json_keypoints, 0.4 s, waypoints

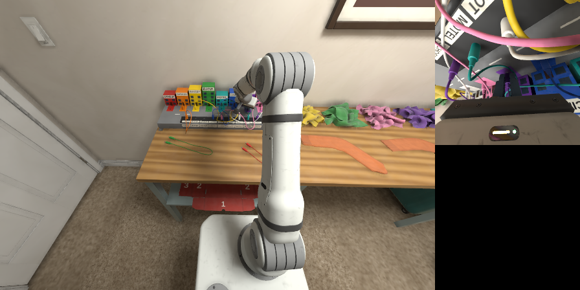R 738 -17 64, 50 -29 -82, 50 86 0, 10. Base. Camera -2 151 578, 65 1 -76, 2 -100 0
{"arm": {"points": [678.2, 17.8, 162.0, 730.9, -29.8, 64.0, 746.1, -3.7, 64.2]}, "base": [0.0, 0.0, 0.000]}

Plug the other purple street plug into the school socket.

{"arm": {"points": [681.9, 17.1, 151.5, 733.7, -25.5, 51.5, 743.8, -8.2, 51.3]}, "base": [-0.1, 0.0, 0.001]}
